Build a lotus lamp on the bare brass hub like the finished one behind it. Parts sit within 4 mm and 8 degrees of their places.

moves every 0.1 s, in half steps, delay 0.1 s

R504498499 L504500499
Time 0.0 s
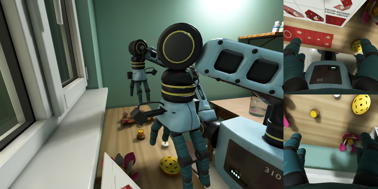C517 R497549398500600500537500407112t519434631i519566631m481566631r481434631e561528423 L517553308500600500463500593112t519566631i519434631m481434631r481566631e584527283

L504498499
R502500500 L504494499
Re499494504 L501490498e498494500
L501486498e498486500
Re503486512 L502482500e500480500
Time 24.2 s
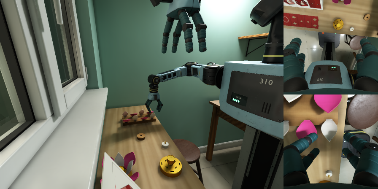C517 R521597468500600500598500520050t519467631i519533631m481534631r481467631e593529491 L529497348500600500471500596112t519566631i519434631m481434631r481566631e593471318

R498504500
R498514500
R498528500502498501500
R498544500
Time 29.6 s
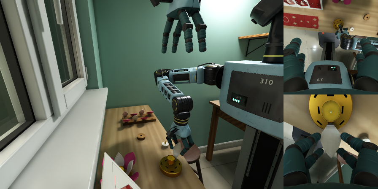C517 R542606377501600502433499575037t519473631i519527631m481523631r481476630e533536450 L529497348500600500471500596112t519566631i519434631m481434631r481566631e593471318

R500514500
R502518500
R501518498
R501514498
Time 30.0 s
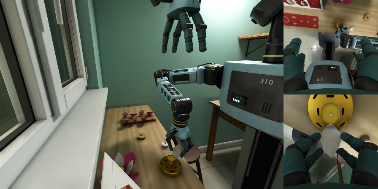C517 R542608377502600502433500575037t519473631i519527631m481523631r481476630e532537449 L529497348500600500471500596112t519566631i519434631m481434631r481566631e593471318

hold
hold
hold
R502500500i500497500
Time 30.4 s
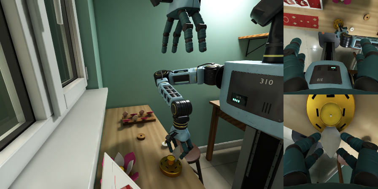C517 R542610376501600502433499575037t519473631i519527631m481523631r481476630e532538449 L529497348500600500471500596112t519566631i519434631m481434631r481566631e593471318

Rt500501500i500499500
Rt500499500i500501500m500501500r500499500
Rt500496500i500503500m500504500r500496500
Rt500494500i500505500m500506500r500494500
Rt500493500i500507500m500509500r500492500
Rt500496500i500504500
Rm500505500
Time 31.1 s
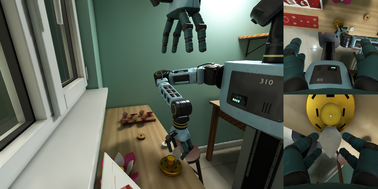C517 R542610377502600502433500575049t519467631i519532631m481529631r481470630e532538449 L529497348500600500471500596112t519566631i519434631m481434631r481566631e593471318

hold
R502496500
R502490500r500499501
R502460500
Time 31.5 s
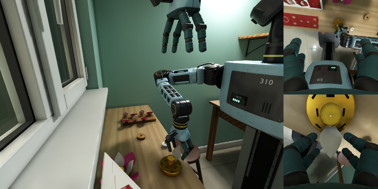C517 R542610377502600502433500575051t519466631i519533631m481533631r481467630e532538449 L529497348500600500471500596112t519566631i519434631m481434631r481566631e593471318

R500428502500502500500
R490414519502514500500
R477422539502528500500
R454448571500552500500
